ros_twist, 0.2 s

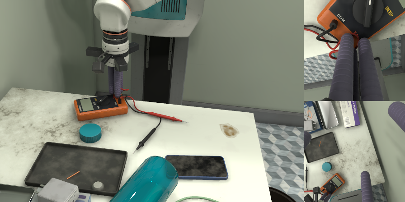R 664 -338 408, 58 -9 -81, 34 -87 35, 116. L 468 -75 43, 2 1 -100, -8 -100 -1, 11. Camera 1273 95 579, -82 -7 -57, -12 99 5

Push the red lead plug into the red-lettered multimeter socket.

right_twist: {linear: {x: 0.000, y: 0.000, z: 0.000}, angular: {x: 0.00, y: 0.00, z: 0.00}}
right_gripper: {position: 0.116}
left_twist: {linear: {x: 0.000, y: 0.000, z: 0.000}, angular: {x: 0.01, y: 0.01, z: -0.04}}
left_gripper: {position: 0.026}
